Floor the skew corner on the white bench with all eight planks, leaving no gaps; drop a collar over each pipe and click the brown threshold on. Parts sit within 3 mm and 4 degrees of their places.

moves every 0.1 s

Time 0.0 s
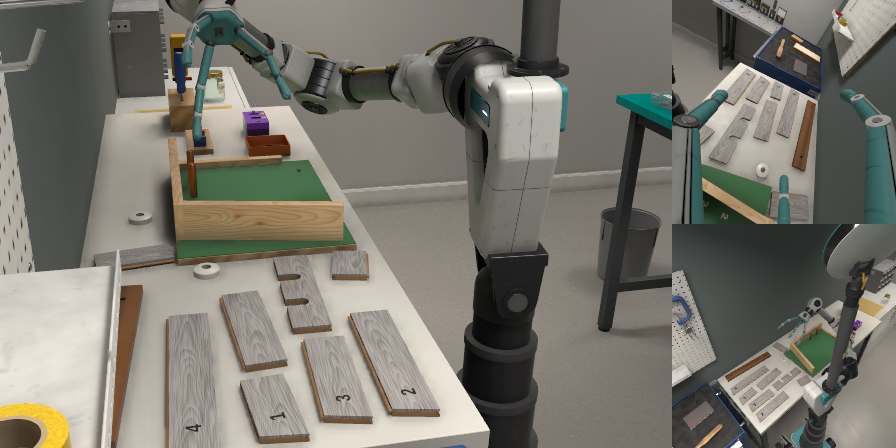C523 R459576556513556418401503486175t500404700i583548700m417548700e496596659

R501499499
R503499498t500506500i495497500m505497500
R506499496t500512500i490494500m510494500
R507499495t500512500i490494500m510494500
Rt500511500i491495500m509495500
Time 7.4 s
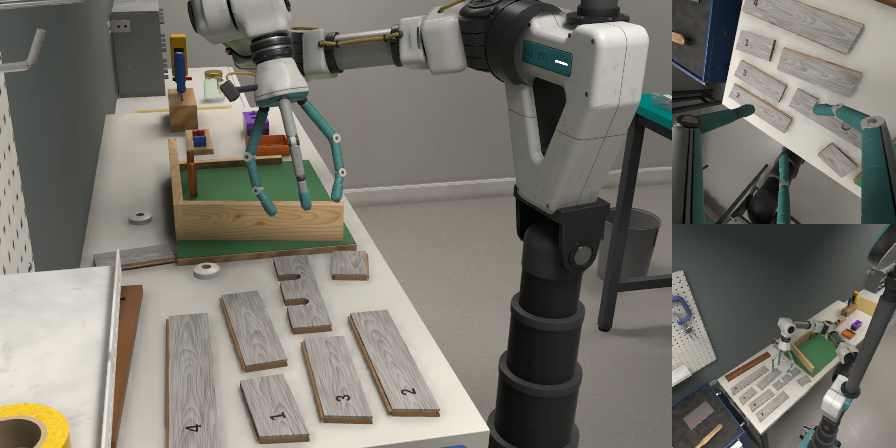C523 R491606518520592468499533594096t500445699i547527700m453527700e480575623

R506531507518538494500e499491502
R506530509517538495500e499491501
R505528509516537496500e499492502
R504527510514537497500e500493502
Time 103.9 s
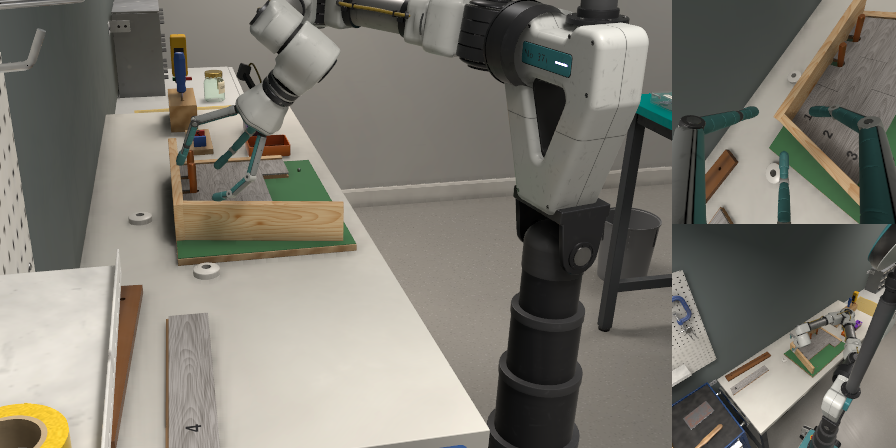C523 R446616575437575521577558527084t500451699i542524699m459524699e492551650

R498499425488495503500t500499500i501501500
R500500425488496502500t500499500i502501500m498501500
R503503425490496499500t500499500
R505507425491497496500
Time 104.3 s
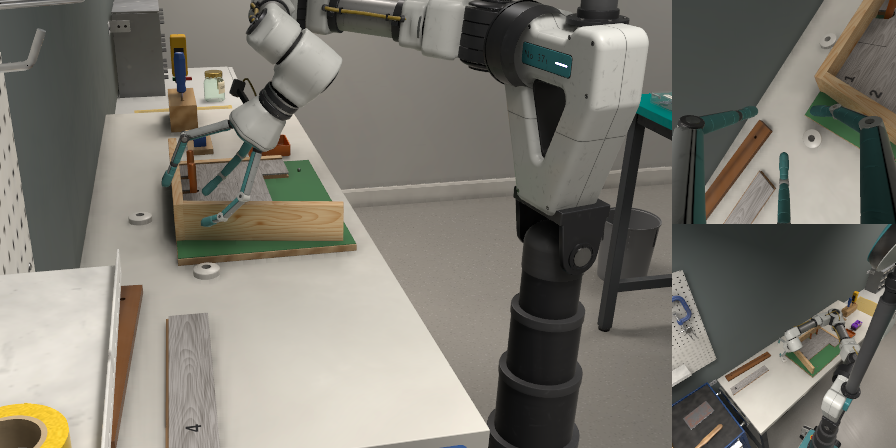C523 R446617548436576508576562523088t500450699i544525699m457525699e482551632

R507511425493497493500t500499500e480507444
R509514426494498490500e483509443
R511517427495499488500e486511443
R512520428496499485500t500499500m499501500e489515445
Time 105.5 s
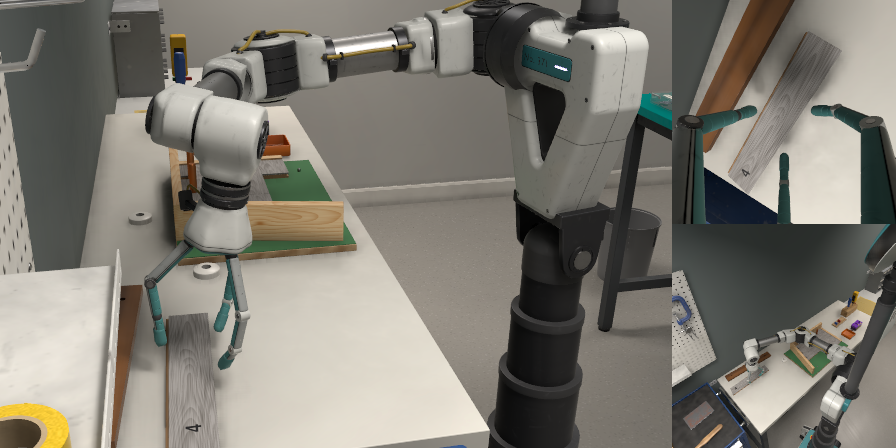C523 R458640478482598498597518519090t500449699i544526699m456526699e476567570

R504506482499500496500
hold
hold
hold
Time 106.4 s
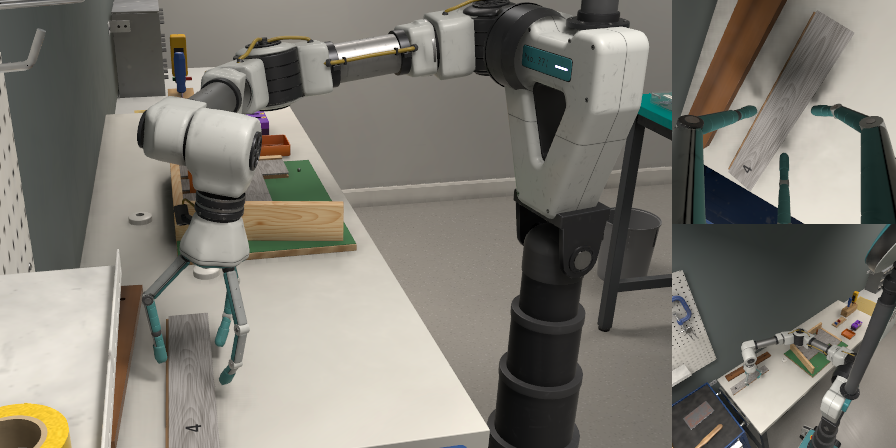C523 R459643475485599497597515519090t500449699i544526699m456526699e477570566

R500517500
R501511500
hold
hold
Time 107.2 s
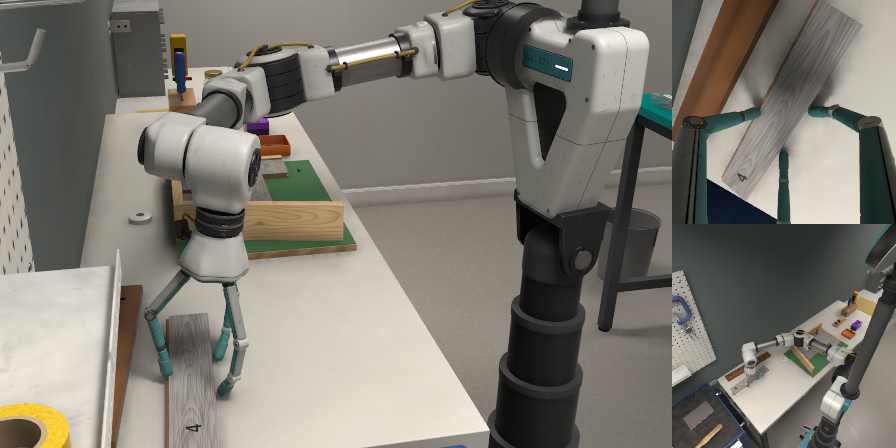C523 R459647475485599497597515519075t500457699i539522699m461522699e477572566

Rt500512500i490495500m510494500
Rt500503500i497498500m503498500
Rt500508499i492494499m508495499
Rt500513497i486491497m514491497
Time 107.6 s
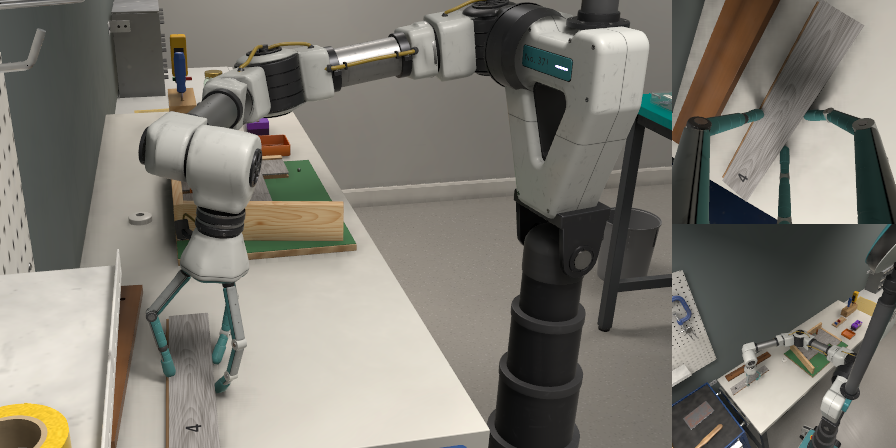C523 R458647475485599497597516519065t500460700i533520699m468520699e477572566

Rt500515497i485490497m515490497
R502499500
R502495500
R501491500
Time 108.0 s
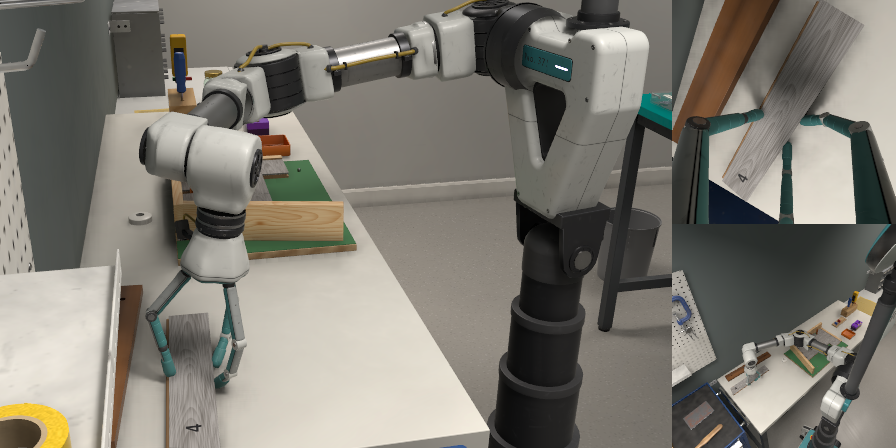C523 R459648475485599497597516519054t500460699i523519698m477519698e477572567

R501485499
R501481499
R502479499
R502485500
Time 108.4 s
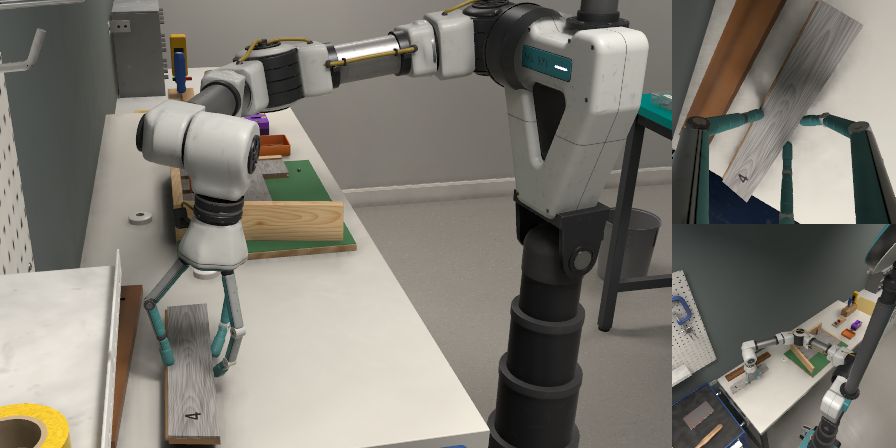C523 R458643475485599497597515519054t500460699i523519698m478519698e477570567

hold
R502496500
hold
hold
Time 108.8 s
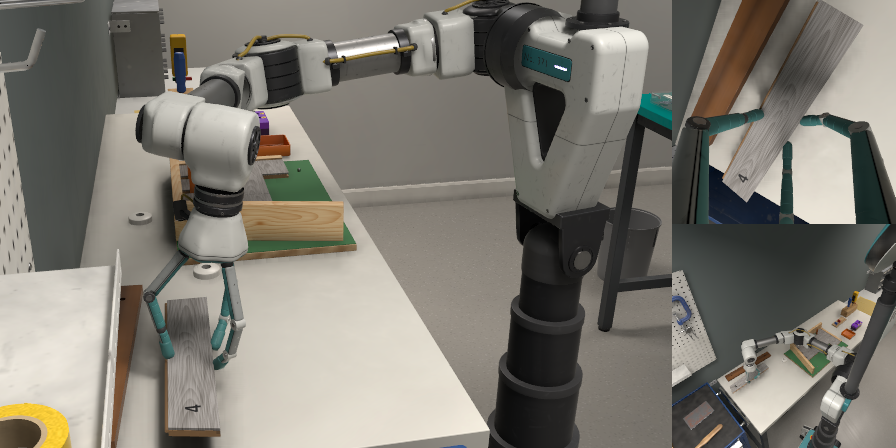C523 R459641475485599497597515519054t500460699i523519698m478519698e477569567

hold
hold
hold
R502499500
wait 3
R503493510
R505486521
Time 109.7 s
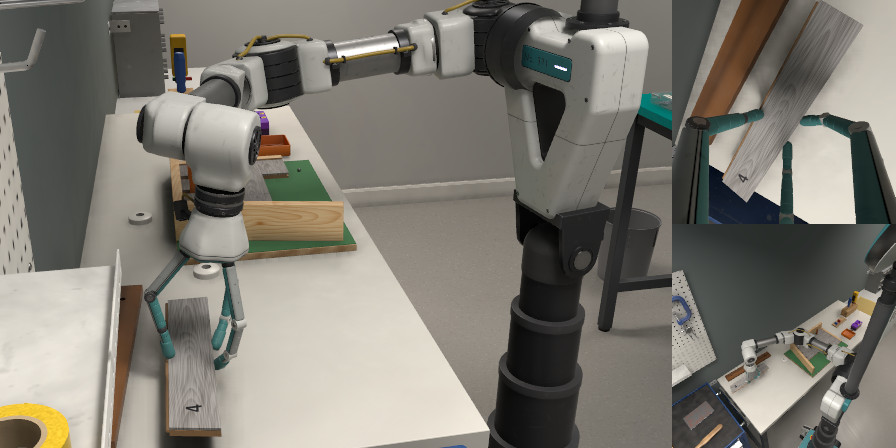C523 R459641476485599497597515519054t500460699i523519698m478519698e476569567

R508477538
R511470550
R513467559
R514466564
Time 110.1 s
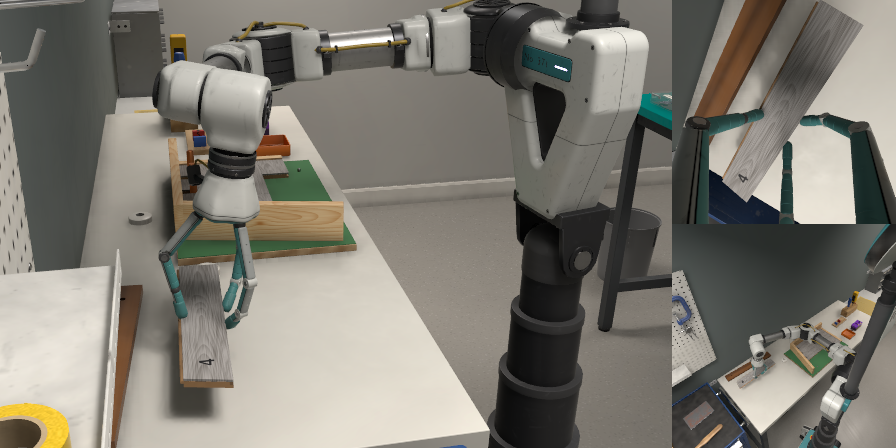C523 R462632491484599496597516519054t500460699i523519698m478519698e473565583

R515468566
R515471568
R515474569
R515477570
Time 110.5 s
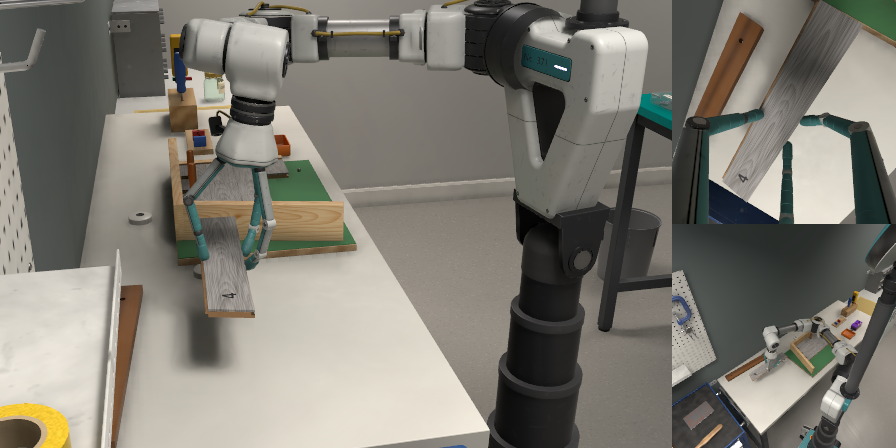C523 R466622515484599496597516519054t500460699i523519698m478519698e474561606

R515481570
R515485571
R514489571
R515492572501499500500
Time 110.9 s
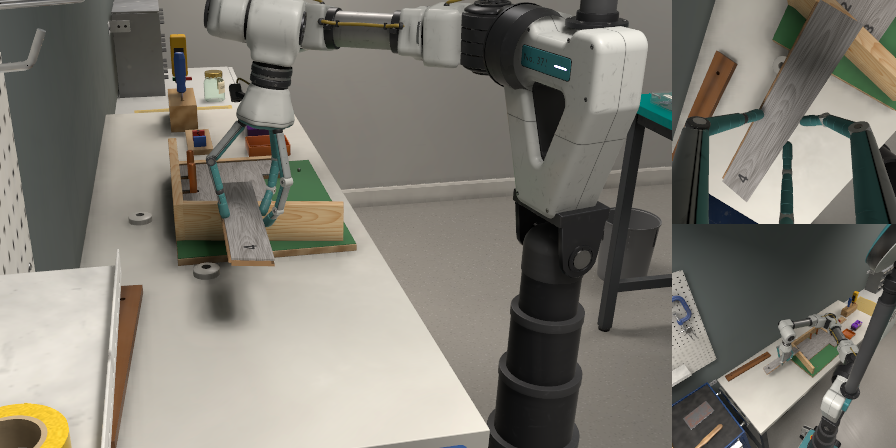C523 R471617540484599496597516519054t500460699i523519698m478519698e480560630

R515495573
R515497573
R514498573
R514498572
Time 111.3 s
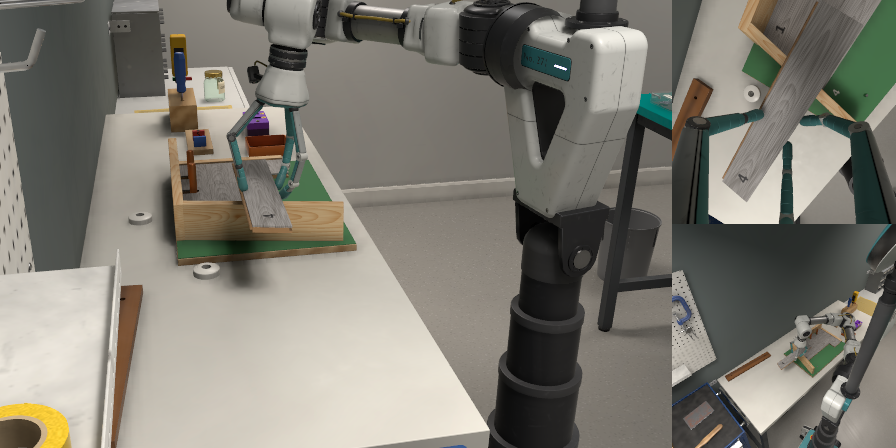C523 R475616562484599496597516520054t500460699i523519698m478519698e496560654

R515498572
R515498572
R515498572
R514498572
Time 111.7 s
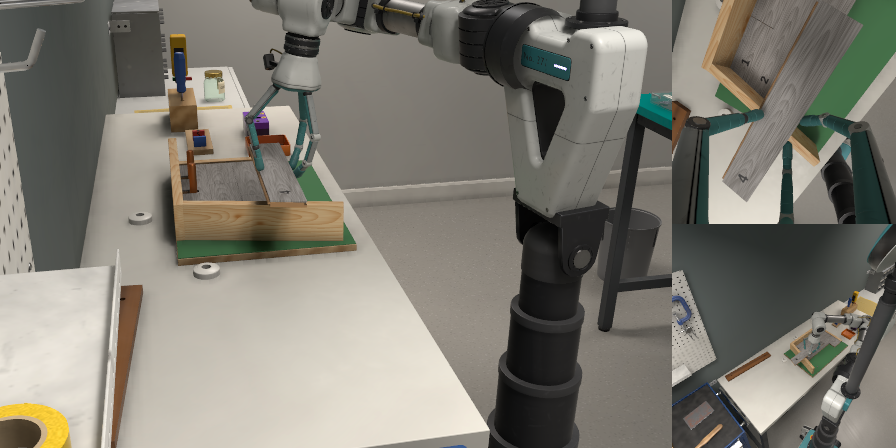C523 R480616591484599496597516520054t500460699i523519698m478519698e521558675

R515498572e591493538
R515500572501500500500e591494529
R515507568e586497520
R513517559e576496513
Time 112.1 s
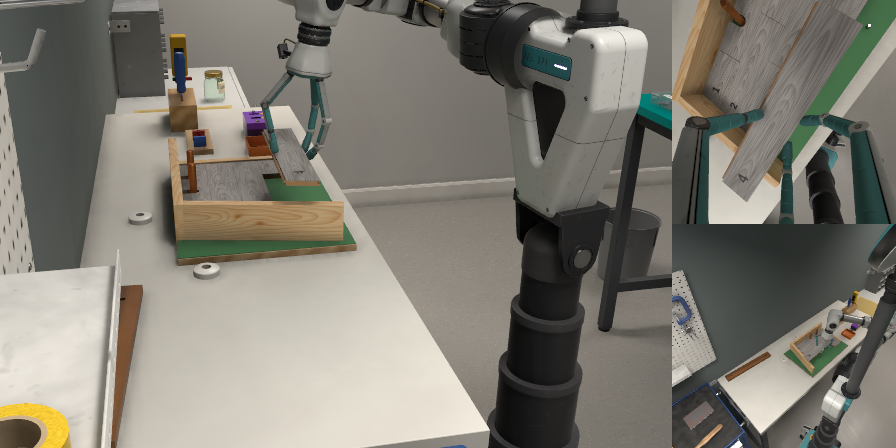C523 R485617616484599496597516520054t500460699i523519698m478519698e551555686

R510535536501500500500e549497506
R507548512e522497502
R504547495e503500501
R503537491
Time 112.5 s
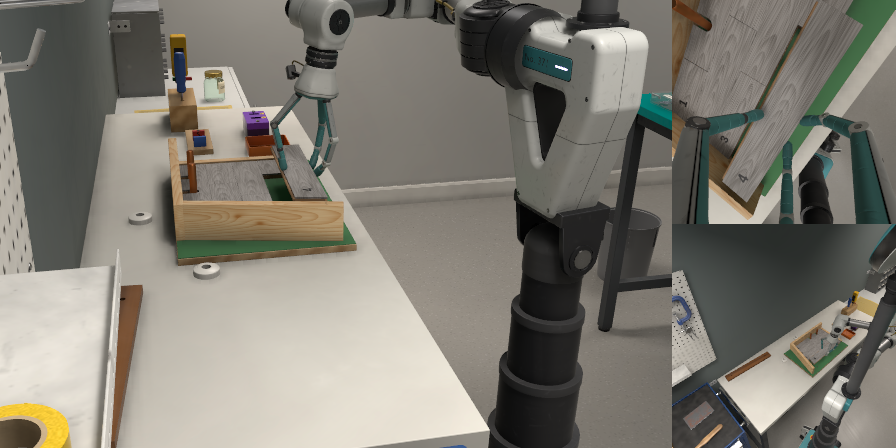C523 R487629625485599497597516520054t500460699i523519698m478519698e563555688

R502520493
hold
hold
hold
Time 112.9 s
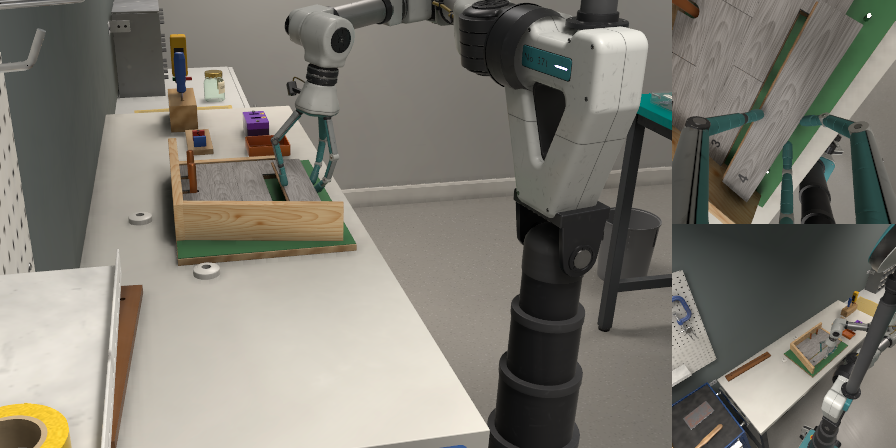C523 R488637623485599497597516520054t500460699i523519698m478519698e561555688

hold
hold
hold
R500498498
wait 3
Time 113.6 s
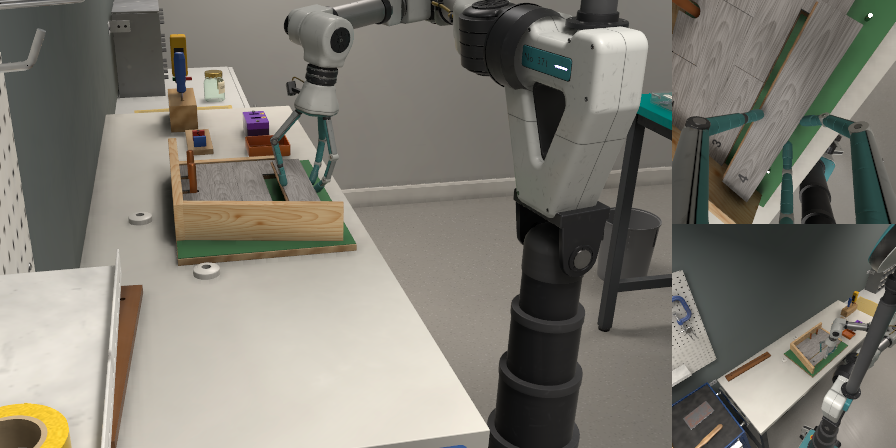C523 R487636623485599497597516520054t500460699i523519698m478519698e560555688

hold
R501503497e499492500
R501507494500499500500e496492500
R502512494e496494500
R501513496e498500500
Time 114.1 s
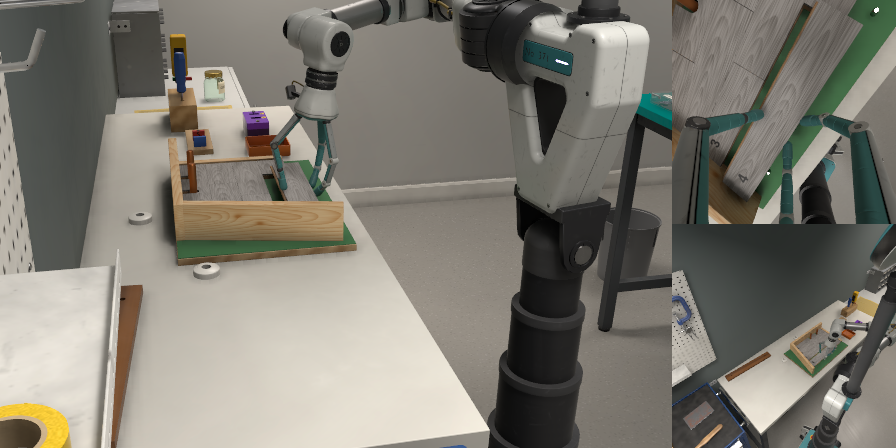C523 R487639622485599497597515521054t500460699i523519698m478519698e559553688

R501513499
R501511499m505491498
R501508499t500509498i501494499m499495499
Rt500499500i511500501m489500501
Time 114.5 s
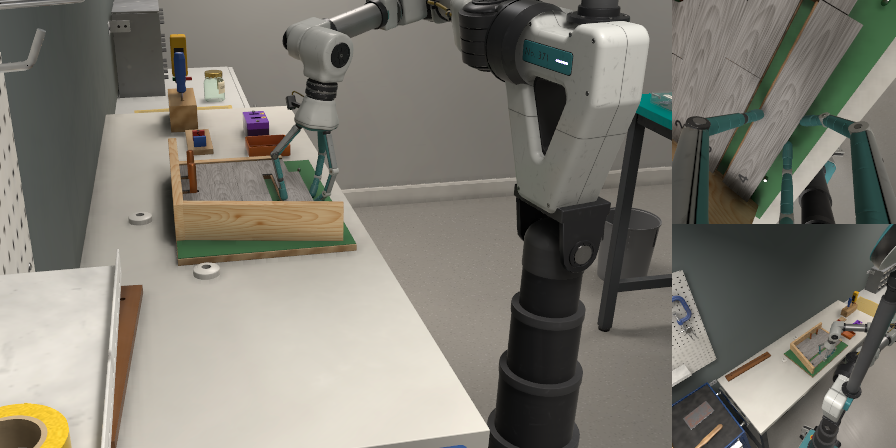C523 R488644622485599497597515521054t500460699i523519698m477519698e557553687

Rt500493501i517504502m482504502
Rt500492501i517505502m482504502
R501499499t500492500m487505500
Rt500497500i506503500m491504500
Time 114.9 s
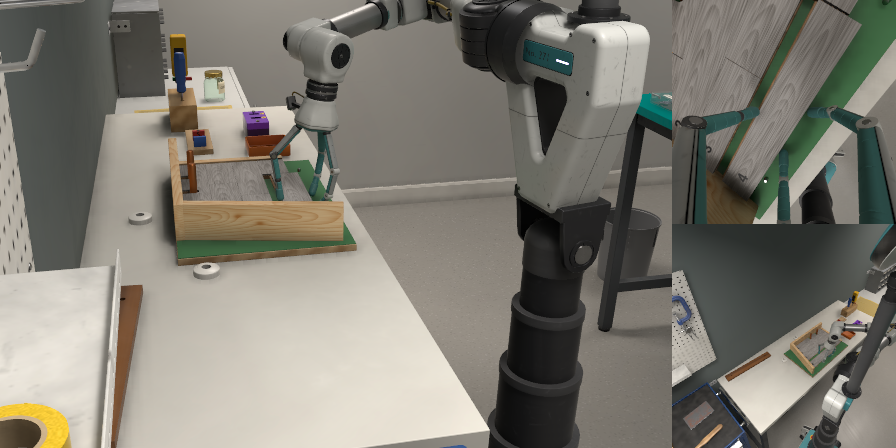C523 R488644622485599497597516521079t500453700i539523700m461522700e558553687

Rt500500499i505502500m494503500
R502499499500500501500t500502500i502501500m500501500
R504498500499500505500t500504500i493496500m506498500
R506496500498500509500t500508499i486493499m513494499
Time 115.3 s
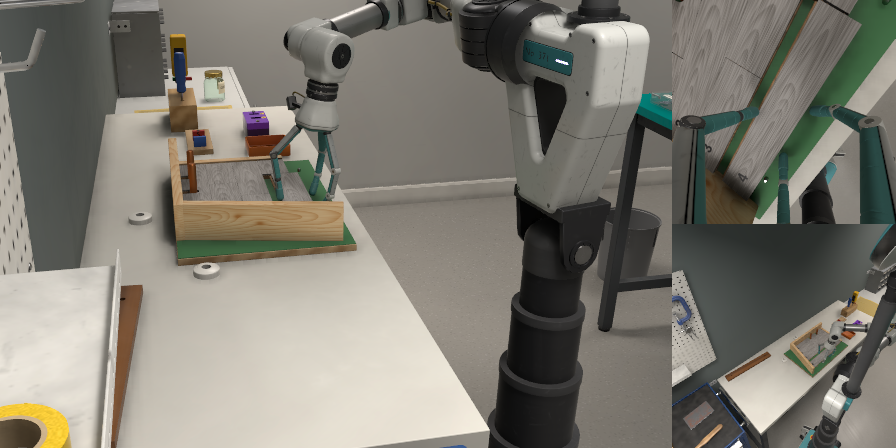C523 R488643621483599497596517521084t500453699i542523699m457524699e559553688

R505496500498500509500t500513498i481489497m519490498
R503496499498500507500t500511499i488493498
R496498497t500496501i509505501m494503501
R490500497t500496502i511506503m492504502
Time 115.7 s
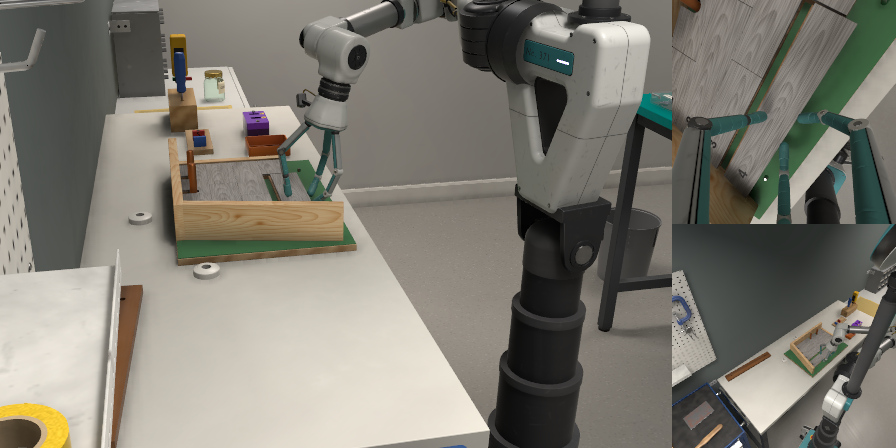C523 R488642622475597495595526520050t500465698i525515697m474515697e566552688

R487500496t500494501i513507502m491505502
R487500496i503502500
R488499496
R490499497i498499500m498500500
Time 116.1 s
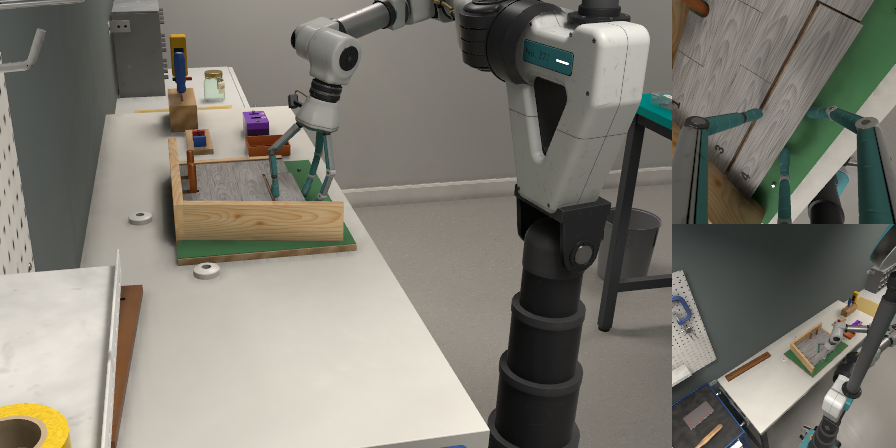C523 R483643621475597494594526520073t500458699i538522699m464522700e561553688

R493499497
Rm499498500
hold
Ri499497500m499496500
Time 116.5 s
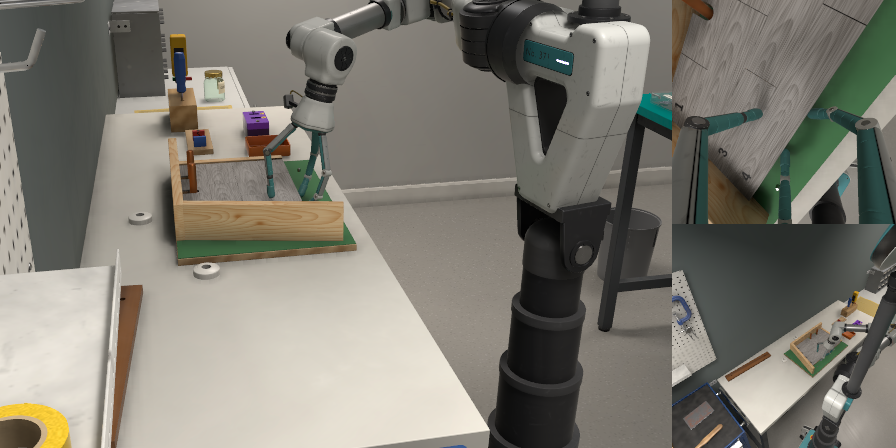C523 R482643620475597494594526520075t500458699i538524700m463524700e559553688

Ri498496499
R501498499m499496499
R509496501i498495500m499495499
R515491500t500501500i498496500m501496500e520500501
R510477490500502499500t500504500i496497500m505497500e503503499
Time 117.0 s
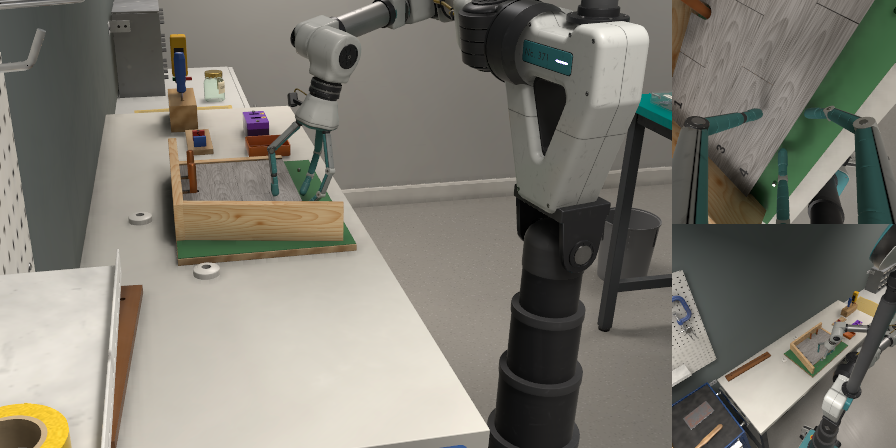C523 R485641621475597494594526520070t500458699i536519699m463519699e562553688

R498463475501505497500t500510499i490495499m512495499e475506498
R482454459501507495500t500501500i500501500m501501500
R472454447501509494500t500498500i502501500m498502500
R466460439501511493500m496503501
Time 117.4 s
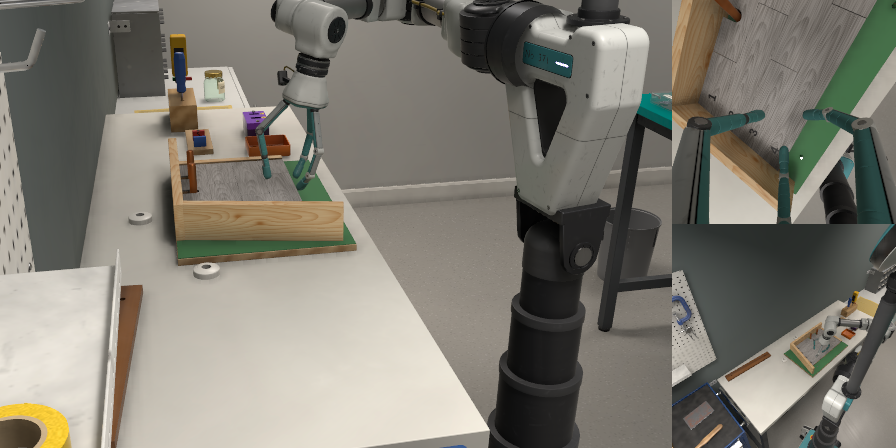C523 R479627608479598497597521512065t500461699i533519699m467519699e546555685

R464468434500513493500t500501500i499500500m500500501
R463479430500513492500i499500500m501499500e403504449
R462487429500514492500t500502500i498499500m502499500
R462492428500514492500t500503500i496498500m505497499
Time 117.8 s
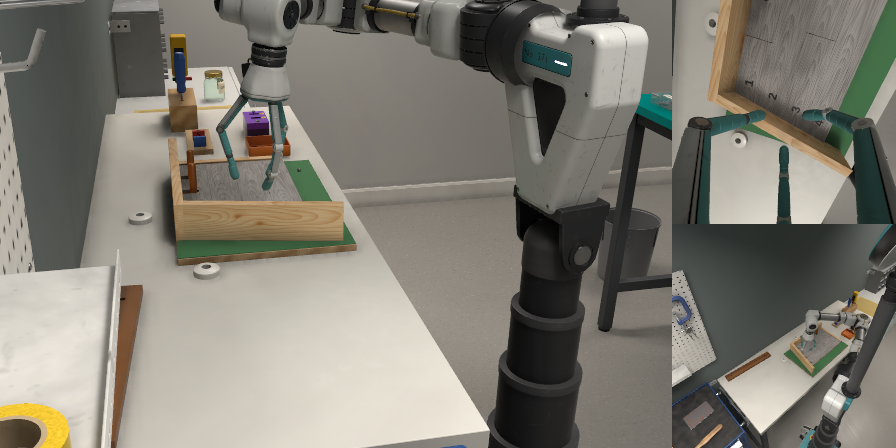C523 R466620584489599500599511496062t500463699i532519699m468519699e511557668

R462498429500514492500t500508499i490494499m510494498
R465511433500512493500t500501500i499499500m501499500
R468526439499511494500m497502501
R475541451499508496500
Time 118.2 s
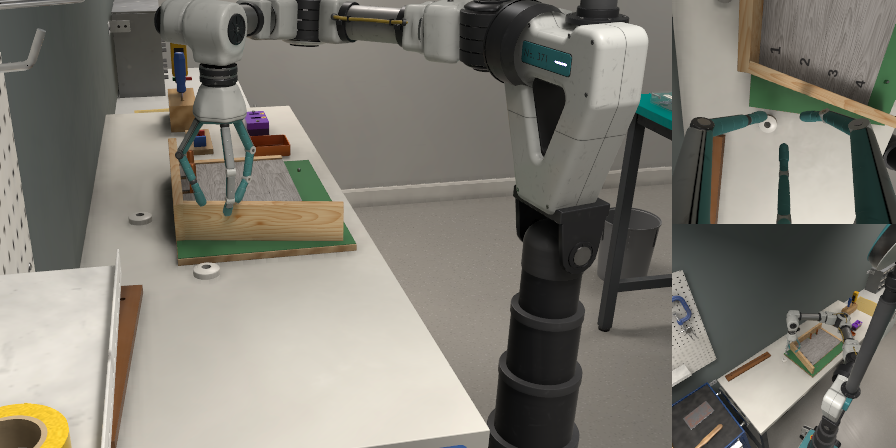C523 R454625562499600501598501481056t500465699i529517699m470517699e489560645

R481549463499505498500
R487545475
R492534483499501501500e494512486
R496518490499501501500
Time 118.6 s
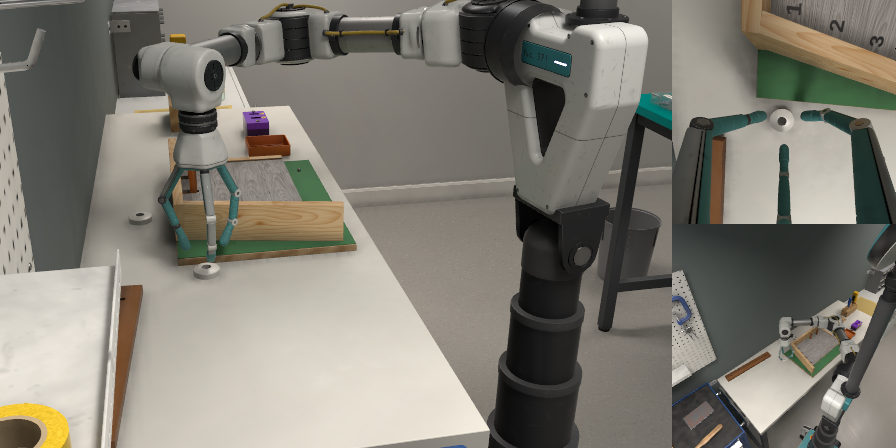C523 R449640553500600500598500478058t500465699i530517699m470518700e483566635

hold
hold
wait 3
R502499500
R503499500
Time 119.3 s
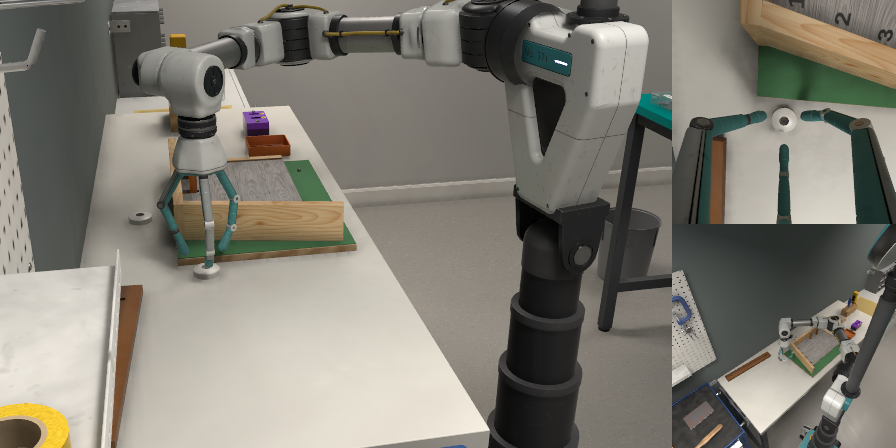C523 R449641552500600500597500478058t500465699i530517699m470518700e483566634

hold
hold
hold
R501507499
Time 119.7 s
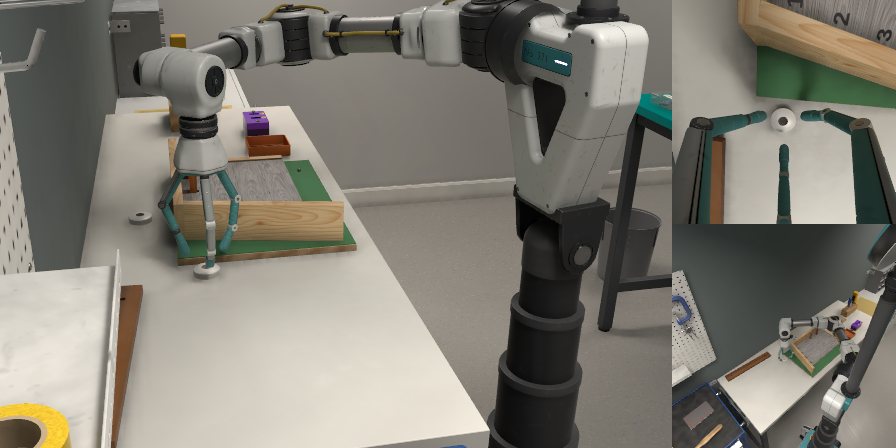C523 R449641552500600500597500478058t500465699i530517699m470518700e483566634

R500516499
R500521499
R500519499
R501511499
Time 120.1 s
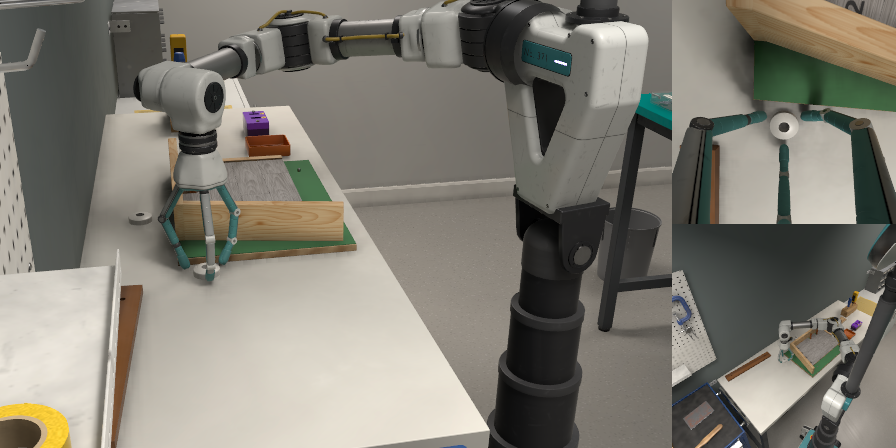C523 R449648552500600500598500478058t500465699i530517699m470518700e483569634

hold
hold
Rt500502500i498499500m502499500
Rt500508500i493496500m507496500
Rt500512500i490494500m510494500
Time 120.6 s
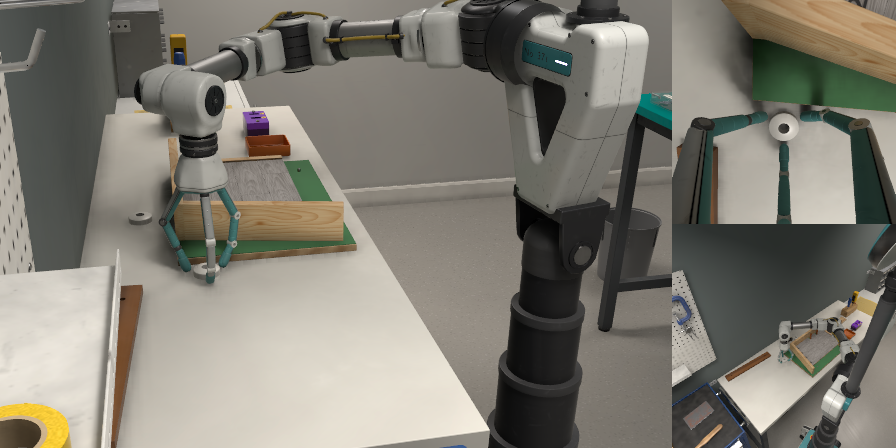C523 R449648552500600500598500478052t500468699i528516699m472516699e483569634

Rt500501500i498499500m502499500
Rt500505498i493496498m508496498
Rt500509497i488493496m512493496
Rt500512497i486492496m514492496
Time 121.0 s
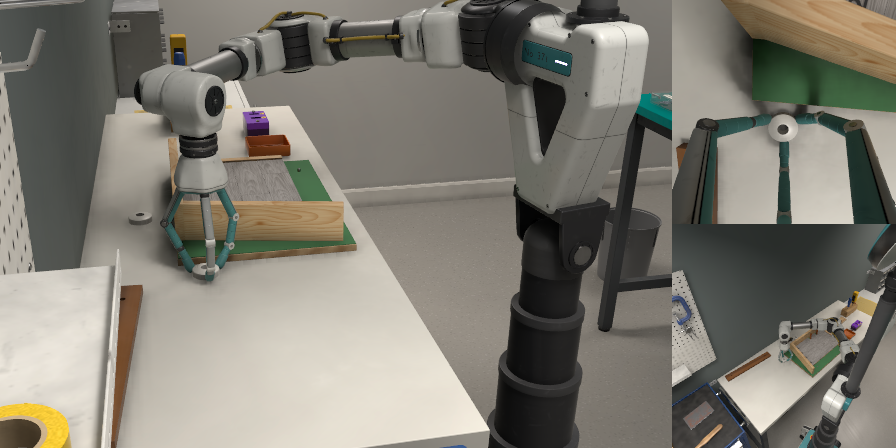C523 R449648552500600500598500478039t500474698i522512698m478513699e483569634

R502496500t500510498
R502493500i488493497
R501488500m512492497
R501485499
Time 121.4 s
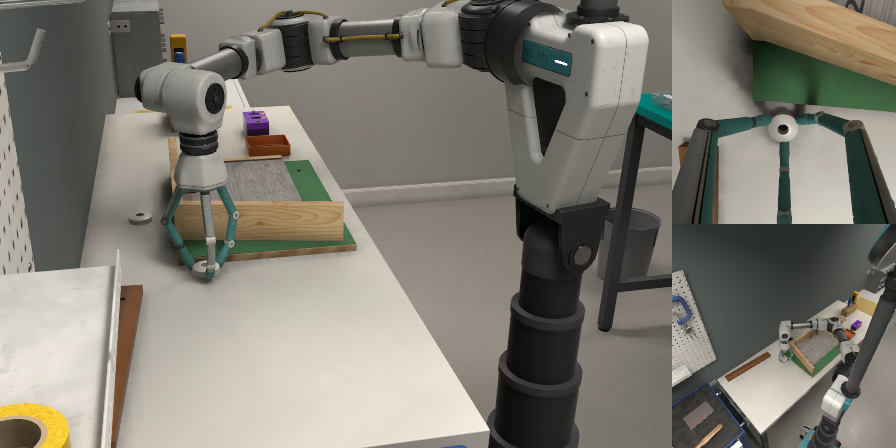C523 R449647552500600500597500478038t500474698i521512699m479513699e483569634

R501482499
R502481499
R501485499
hold
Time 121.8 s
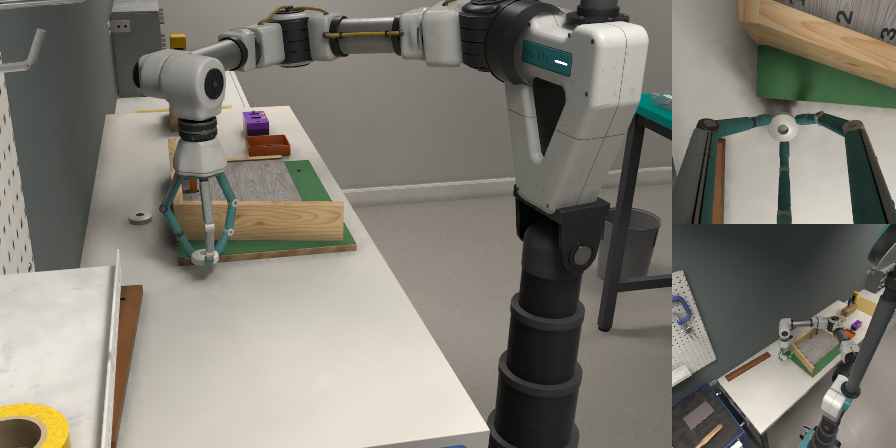C523 R449641552500600500597500478038t500474698i521512699m478513699e483567634

R502497500501500500500
R502499500
hold
hold
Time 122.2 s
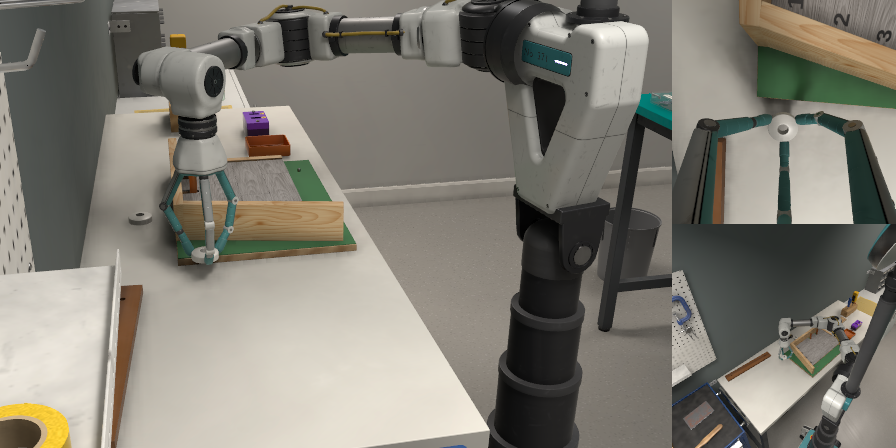C523 R449641552500600500597500478038t500474698i521512699m478513699e483567634

R501499499
R501493500500501500500
R501482502500502500500
R499467510500505500500
R496455522500508500500
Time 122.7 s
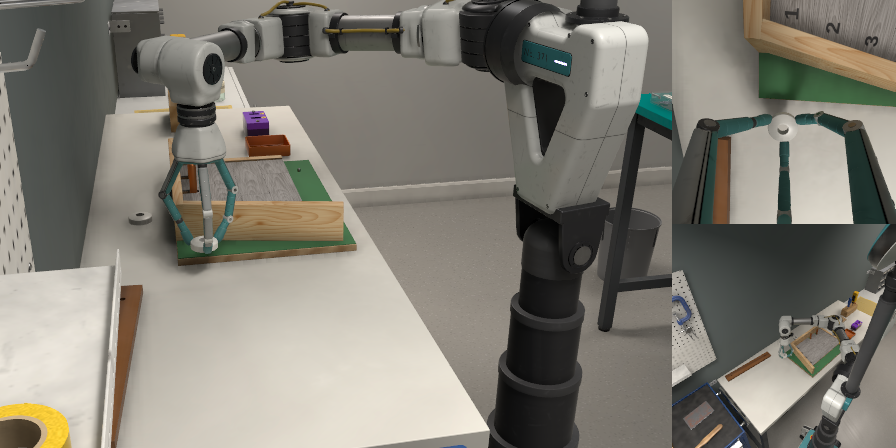C523 R448636553500600500597500476038t500474698i521512699m478513699e483565635

R493453538500511500500
R490459553500513500500
R488471564500513500500
R485480570500513500500i489492496m511491496
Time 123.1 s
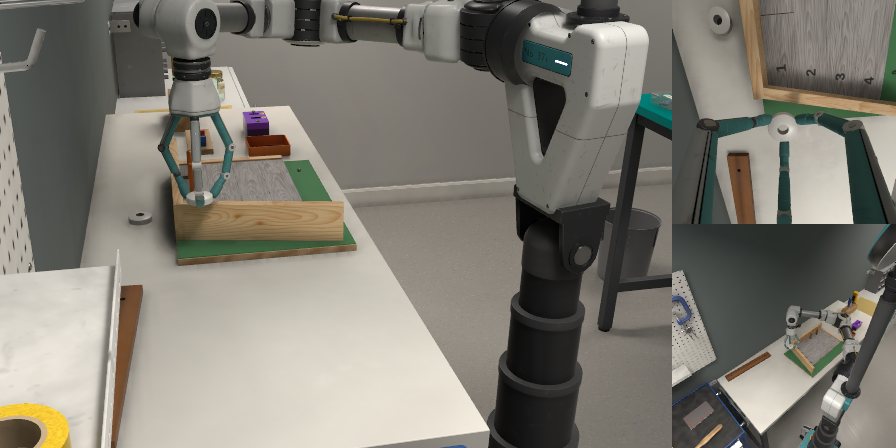C523 R444622573500600500592500460038t500474698i521512699m478513699e489560646

R485489572500513500500e532493542
R485494572500513500500
R485498572500513500500
R485499573501512500500
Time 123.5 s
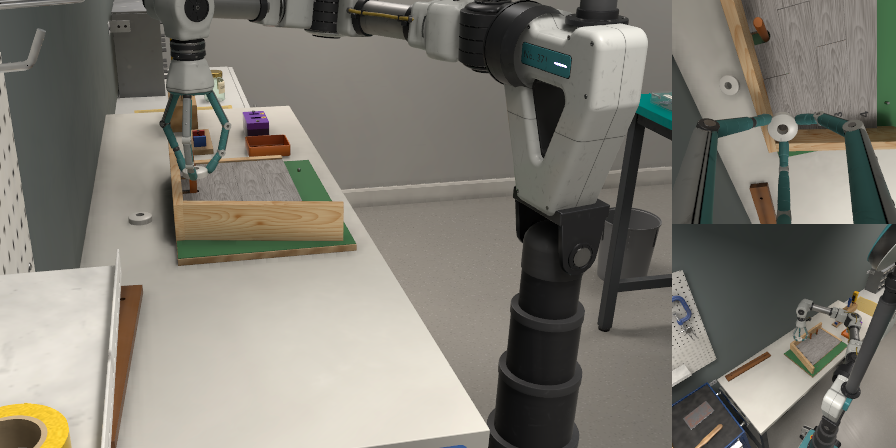C523 R439620598500600499585499447038t500474699i521512698m478512699e500558659

R485501573501512500500
R486502573501511500500
R486503572501511500500
R485503572501511500500
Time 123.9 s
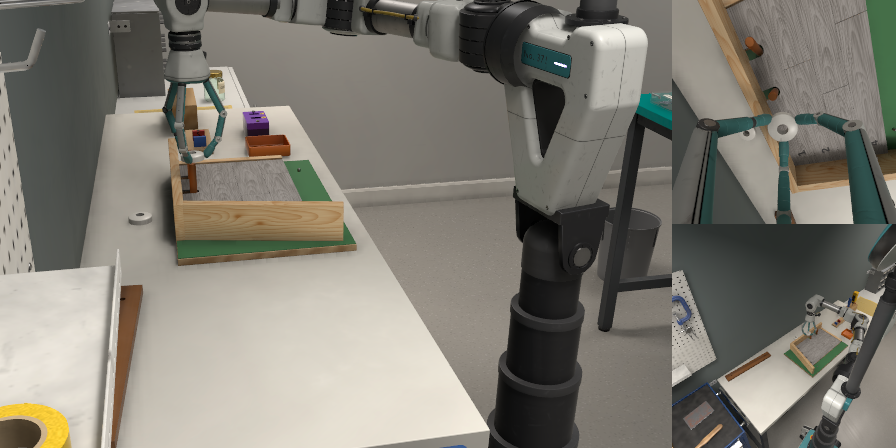C523 R433621623501600500577499436038t500474699i521512698m478512699e509558667

R485504570500511501500
R486504568500510501500
R489504559500508501500
R492503546501506500500
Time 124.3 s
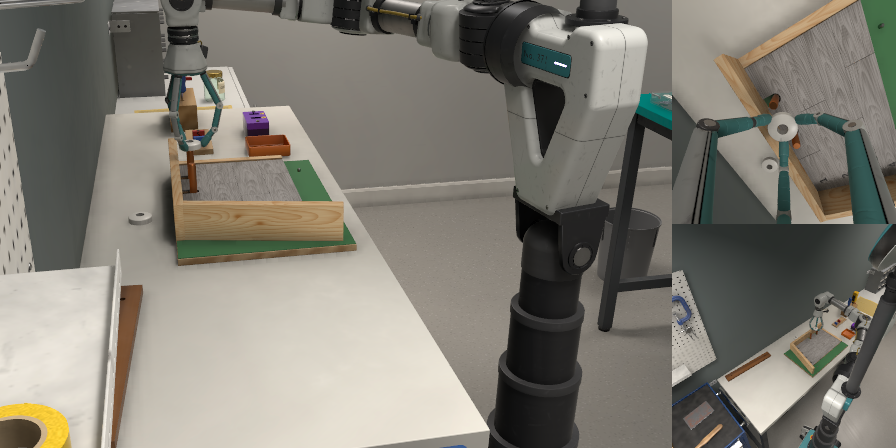C523 R428623646500600499569499427038t500474699i521512698m478512699e514558671

R495502529
R498501514e500498500
Re500497500
hold
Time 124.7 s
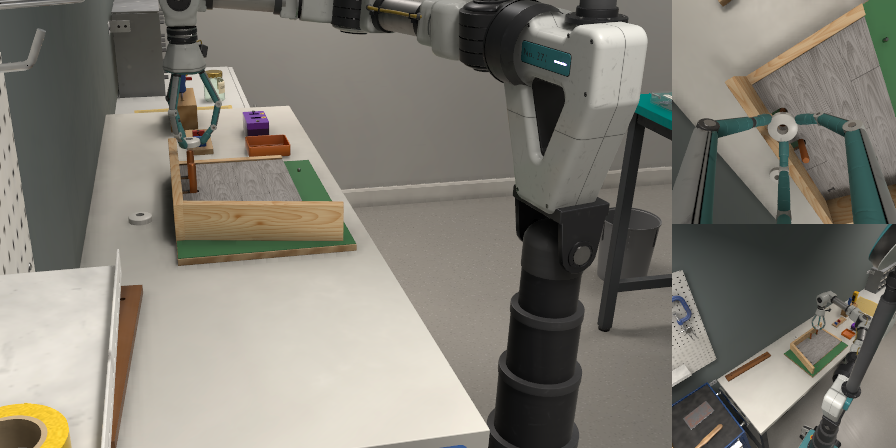C523 R427624652501600499567499426038t500474699i521512698m478512699e514558671

hold
hold
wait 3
R501498498
hold
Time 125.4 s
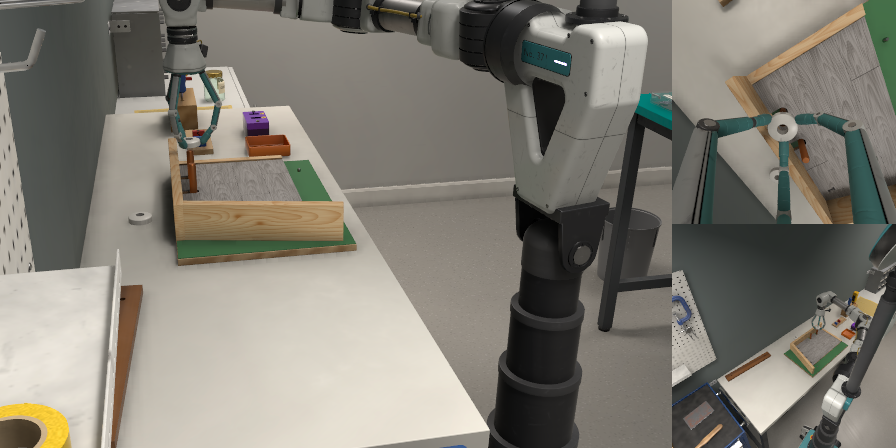C523 R427624652501600500567499426038t500474699i521512698m478512699e514557671

hold
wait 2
R502501500500501501500
R502505500
R503508500
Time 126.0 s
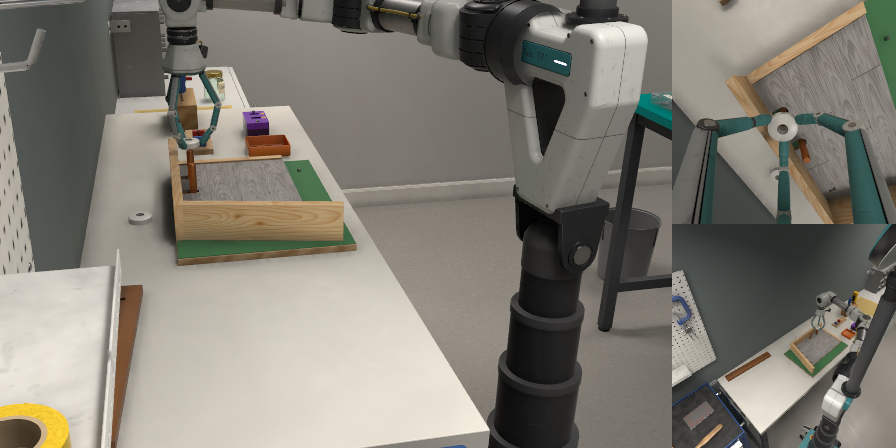C523 R427625652500600500567500425038t500474699i521512698m478512699e515558671

R502509499
R502509499
R501509499
R502510499
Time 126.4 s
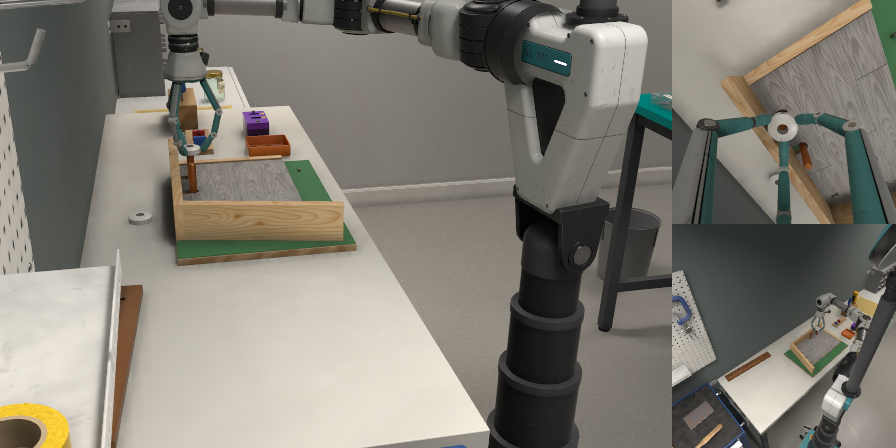C523 R427628652500600500567500425038t500474699i521512698m478512699e515558671

R502510499t500508499i492494498m509494498
R502507499t500503499i497498499m503498499
Rt500499500i500501500m499500500
Ri501501500m499501500
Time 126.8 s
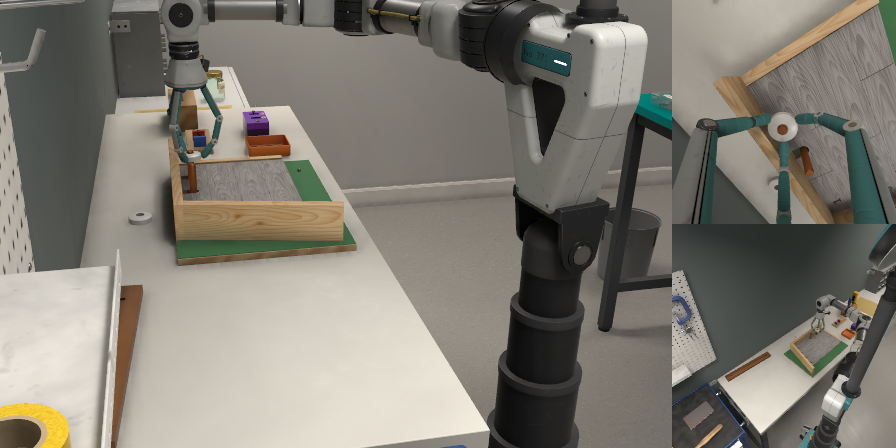C523 R427631652500600500567500425040t500473699i522513699m477513699e515559671

Rt500498500i502501500m499501500
Rt500498500i502501500m498501500
Rt500497500i502501500
Ri503502500m497502500
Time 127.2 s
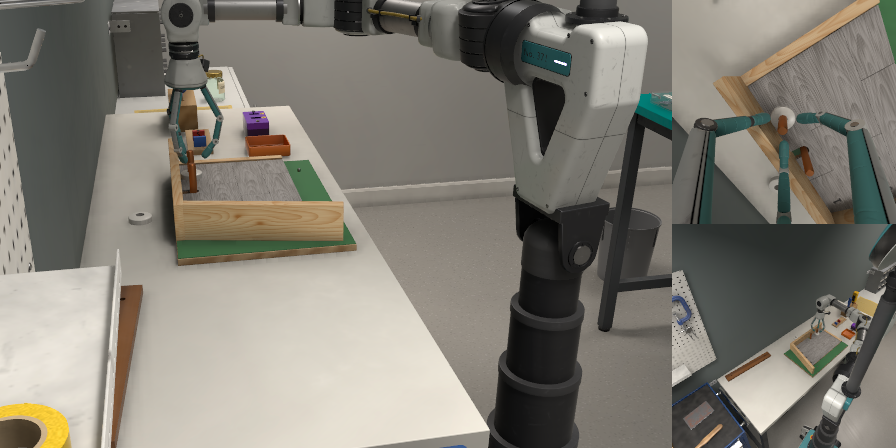C523 R427631652500600500567500425045t500470699i524514699m475514699e515559671

Ri503502500m497502500
hold
Rt500499501i502501501
hold
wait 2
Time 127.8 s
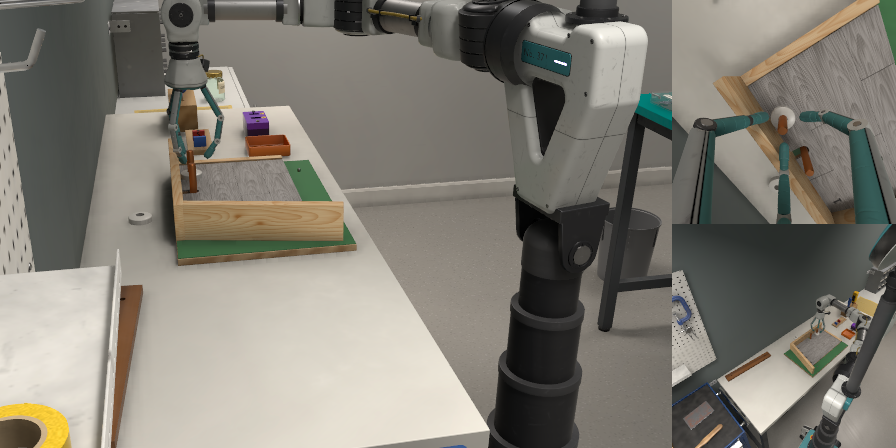C523 R427631652500600500567500425052t500468700i528516700m472516699e515559671

R501489498499499500500
R499479494499497500500t500499500m499500501
R494471481500491501500
R488471465500485500500t500498500i501500500m499501500
